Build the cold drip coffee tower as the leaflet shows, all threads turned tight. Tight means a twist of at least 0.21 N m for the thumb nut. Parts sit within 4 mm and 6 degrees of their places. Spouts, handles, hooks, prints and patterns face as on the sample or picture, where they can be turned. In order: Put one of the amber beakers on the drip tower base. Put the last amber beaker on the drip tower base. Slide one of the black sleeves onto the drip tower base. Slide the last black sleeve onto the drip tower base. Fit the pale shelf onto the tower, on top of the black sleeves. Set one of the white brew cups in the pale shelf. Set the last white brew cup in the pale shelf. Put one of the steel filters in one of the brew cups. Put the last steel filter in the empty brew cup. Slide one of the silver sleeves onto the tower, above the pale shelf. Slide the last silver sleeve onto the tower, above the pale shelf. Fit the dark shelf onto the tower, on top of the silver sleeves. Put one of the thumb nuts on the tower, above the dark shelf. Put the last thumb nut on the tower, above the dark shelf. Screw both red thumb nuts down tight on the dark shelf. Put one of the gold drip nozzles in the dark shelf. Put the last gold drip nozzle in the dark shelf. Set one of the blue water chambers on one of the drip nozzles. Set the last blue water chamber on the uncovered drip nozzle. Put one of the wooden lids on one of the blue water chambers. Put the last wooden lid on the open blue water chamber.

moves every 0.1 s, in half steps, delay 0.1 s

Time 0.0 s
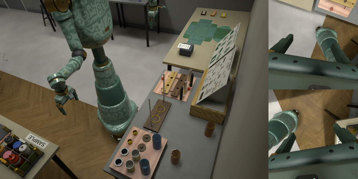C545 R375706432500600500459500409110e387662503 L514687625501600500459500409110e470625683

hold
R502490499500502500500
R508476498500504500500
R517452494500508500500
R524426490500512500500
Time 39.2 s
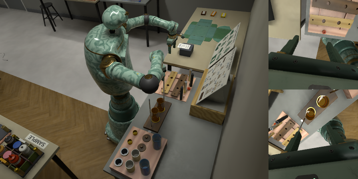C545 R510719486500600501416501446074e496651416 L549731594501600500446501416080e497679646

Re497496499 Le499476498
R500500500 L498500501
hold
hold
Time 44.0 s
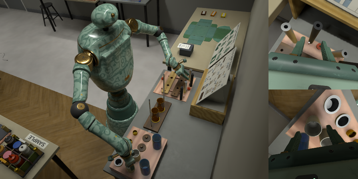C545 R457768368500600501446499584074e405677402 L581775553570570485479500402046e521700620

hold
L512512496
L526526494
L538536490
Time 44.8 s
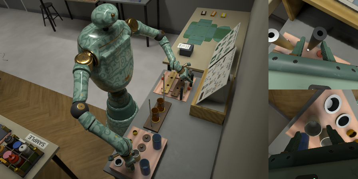C545 R458768368500600500446500584074e405677402 L590785550569570485479500402046e523705611

hold
hold
L501500502500500500460
L501500502500500500460
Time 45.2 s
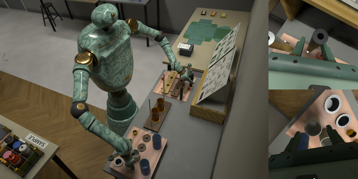C545 R458768368500600500446500584074e405677402 L591786550569570485479500402046e523706610

L500498500500500500460
hold
hold
L498500501500500500465
hold
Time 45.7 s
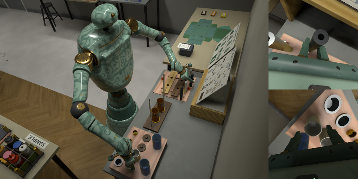C545 R458768368500600500446500584074e405677402 L591786550569570485479500402021e523706610

hold
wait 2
L500482500
L499462498500502500500
L493434486500510500500
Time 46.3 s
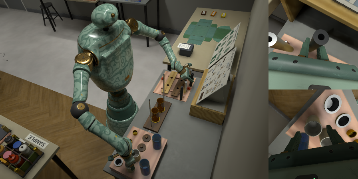C545 R458768368500600500446500584074e405677402 L591783550569570485479500402021e524705610

L486414471500518500500
L478412457500526500500
L474416448499532498500
L472422445499536498500
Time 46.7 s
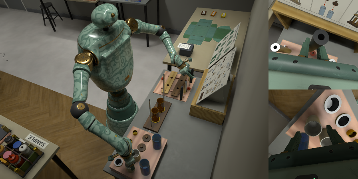C545 R458768368500600500446500584074e405677402 L587764541566570472461500408021e526695618

L470428445500538500500e516456510
L470430444500540500500
L467430443498540501500
L461430445498538501500
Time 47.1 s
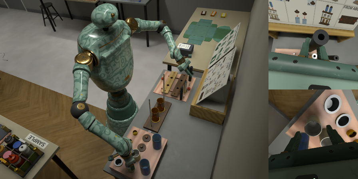C545 R458768368500600500446500584074e405677402 L580748529555570455436500423021e529686619

L459430449500538500500
L454432454500538500500
L449434456500538500500
L444434459500538500500
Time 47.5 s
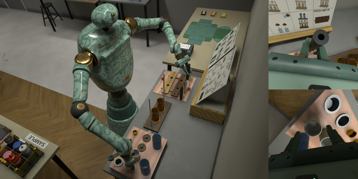C545 R458768368500600500446500584074e405677402 L571735520542570443419501441021e531681620

L441436462498538501500
L436438467499538503500
L432440471501538502500
L429440475500538500500
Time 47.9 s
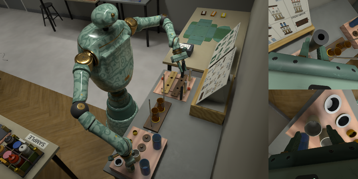C545 R458768368500600500446500584074e405677402 L558722512524571433406500467021e532675620

L428442478500538500500
L427444479500538500500
L427442479498538501500
L424440478498536501500
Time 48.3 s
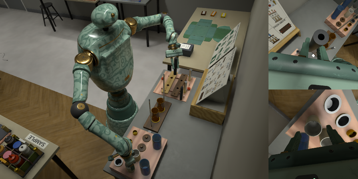C545 R458768368500600500446500584074e405677402 L542709507504571429400501495021e534671619

L421444477500532500500
L425456479501526502500
L435472481501520502500
L461498488500512500500
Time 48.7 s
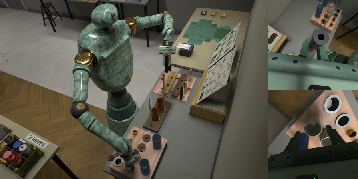C545 R458768368500600500446500584074e405677402 L524698502487571431402500519021e538668612

L485516496
L496514500498502501500
hold
hold
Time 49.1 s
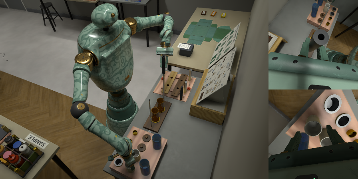C545 R458768368500600500446500584074e405677402 L522701502485570431402501522021e538670611

hold
L500500500
L500502500502500499500
L500506500
L500508500
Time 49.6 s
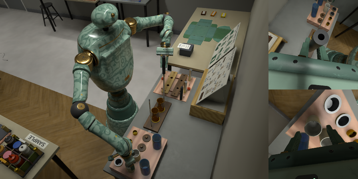C545 R458768368500600500446500584074e405677402 L522701502485571431402501522021e538670611

L500510500
L501510502
L499510503e499498503
L498510501e500498500
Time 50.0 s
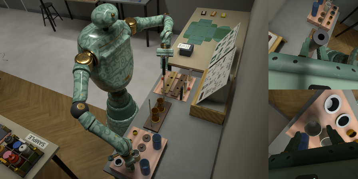C545 R458768368500600500446500584074e405677402 L522704502485571431402501522021e538670611

L498508501
hold
hold
L500500500
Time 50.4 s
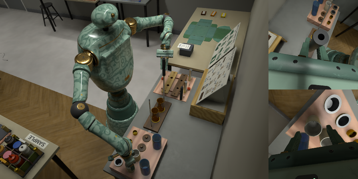C545 R458768368500600500446500584074e405677402 L522705502485571431402501521021e538671611

hold
L498506501
L498520501
L498542501
L500566500
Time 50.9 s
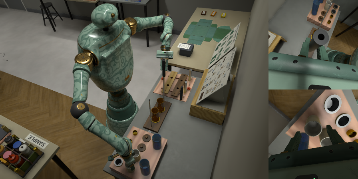C545 R458768368500600500446500584074e405677402 L522709501485571431402501522021e538672611

L501582502
L501586502
L499588503
L498588501
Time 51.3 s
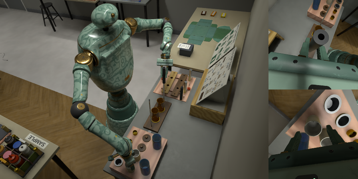C545 R458768368500600500446500584074e405677402 L522727501485571431402501522021e536679611

L500588500
L501588502
L501588502
L501588502
